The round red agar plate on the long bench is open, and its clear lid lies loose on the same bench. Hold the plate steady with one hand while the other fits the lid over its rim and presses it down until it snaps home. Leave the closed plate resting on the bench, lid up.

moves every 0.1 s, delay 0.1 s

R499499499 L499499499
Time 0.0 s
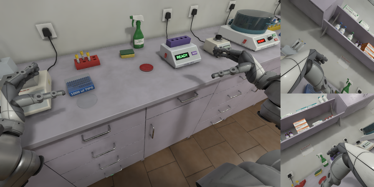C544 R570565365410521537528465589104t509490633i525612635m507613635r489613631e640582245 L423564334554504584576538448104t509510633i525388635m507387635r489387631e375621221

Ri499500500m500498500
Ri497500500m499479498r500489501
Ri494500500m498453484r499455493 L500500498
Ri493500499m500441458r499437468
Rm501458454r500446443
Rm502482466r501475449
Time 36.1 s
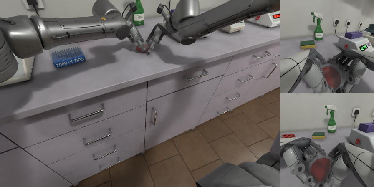C544 R506570410443582499502503600070t509492633i517609635m507547578r489543569e592497323 L501568409563578504512496401059t510500634i517398635m507451568r489454560e422526306

Rt502512500i500491499 L500503499t499490501
Rt500502500i500503499 L499503498t499489501
Rt500505501i500501499m500500498r500500499 L499504498t499489501
Rt500508502i500498502m500500496r500500497 L499504498t499489501
Rt500508502 Lt499490501
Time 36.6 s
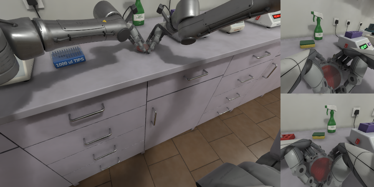C544 R506570410443582499502503600061t510499634i517604636m507547579r489544570e592497323 L501569409563578505512497401059t510500634i518398635m507451568r489454560e422527306

Rt501511501i500493501m500500497r500500497 L500503498t499490501
Rt501510500m500500497r500500497 Lt499490500
Rt500510500m500500497r500500497 Lt500490500
Rt500510501m500500497r500500497 Lt500490500
Rt500506501i500497501m500500499r500500499 Lt499494501i499507501
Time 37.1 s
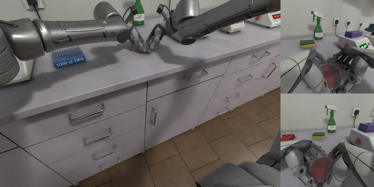C544 R506570410443582499502503600059t510500634i517603636m507547573r489544564e592497323 L501570409563578505512497401059t510500633i518397635m507451568r489454560e422527306

Rt500501500i500499500m500500501r500500501 L499501498t500499500i500501500
Rt500499500i500501500m500500502r500500502 L499500498t500501500i500499500
L500499498t500501500
Ri500501500 L500497498
Rt500499500i500501500 L499495498t500501500i500499500
R500498498t499496500i500504499 L498495498t499504500i500496500
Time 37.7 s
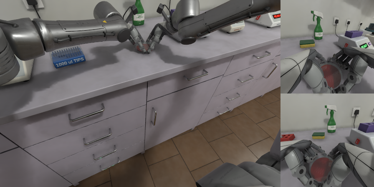C544 R506569410443582499502503600062t510497634i517605636m507547575r489544566e592497323 L501569409563578504512496401062t510501634i518395635m507451568r489454560e422527306

R501496498t499492499i500505499m500500502r500500502 L497494498t499507500i500493499m500501505r500502504
R504491498t499494499i500505498m500500504r500500504 L495490498t499508499i499493499m500502508r500501506
R509482498i500504499m500500504 L491483498i499496499m500502508r500501507e499492498
R513473499t500499500m500500503r500500503e506494491 L487474497t500502500i499499500m500500506r500501506
R516464499e513499490 L483464497m500500504r500501505
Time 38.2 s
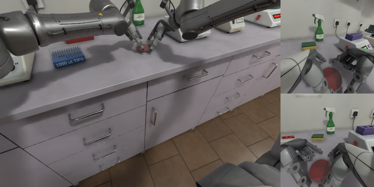C544 R510562410443582499502503600073t509490633i517610635m507547579r489544570e595494319 L497562409563578505512496401074t509510633i517387634m507453577r489455568e420522305

R518460499m500500501 L481460497r500501503
R518460499 L480460497m500500502
R516464499 L482463498
R511474499 L487474498r500500501
R506484499 L492484498
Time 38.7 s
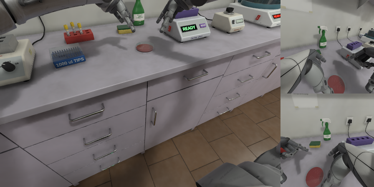C544 R519544410443582499502503600073t509490633i517612634m507547580r489544571e602495314 L488543409563578505512497401074t509510633i517387634m506453580r489456571e417515302

R503493499
hold
L500499498
hold
hold
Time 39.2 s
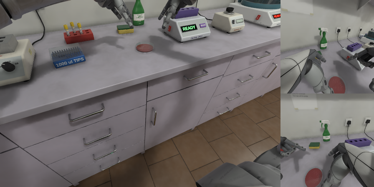C544 R520542410443582499502503600073t509490633i517612634m507547580r489544571e603495313 L487541409563578505512496401074t509510633i517387634m506453580r489456572e417515302

hold
hold
hold
R499498498
hold
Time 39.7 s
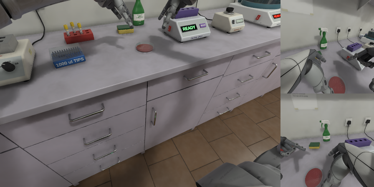C544 R520542410444583499502503600073t509490633i517612634m507547580r489544571e603495313 L487541409563578505512496401074t509510633i517387634m506453580r489456572e417515302

done
